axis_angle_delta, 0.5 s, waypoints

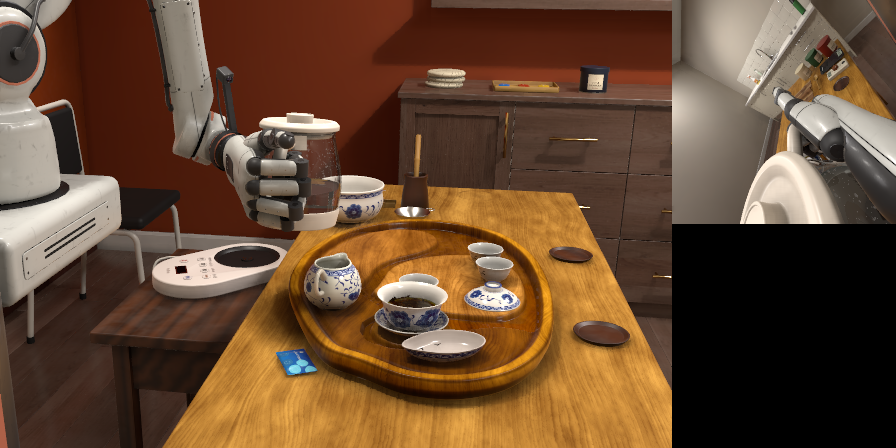R 272 -400 246, -3 -100 -5, -98 4 -19, 0, tips 92 135 113, 31 60 81, 7 66 84, -18 76 95, -41 66 99. Camera -830 -568 517, 94 14 -30, 15 -99 1

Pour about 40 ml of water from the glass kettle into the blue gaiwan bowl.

position: -11.3 -4.2 1.0; rotation: 0.29 0.07 -0.96 6.2; thumb: -0.1 0.0 0.0; index: 0.1 0.3 -0.1; middle: 0.0 0.1 -0.1; ring: 0.0 0.0 -0.2; little: 0.0 0.0 -0.1
